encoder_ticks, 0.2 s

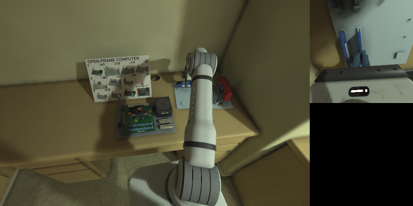R joints 20 65 59 0 56 80, 722 -245 54, -1 0 -100, -99 17 1, 6. Torso joints 514. Camera 0 135 778, 63 -12 -77, -19 -98 0
2279,2791,2718,2045,2687,2953,6,514

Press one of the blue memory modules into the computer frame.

2263,2719,2810,2045,2667,2963,0,514
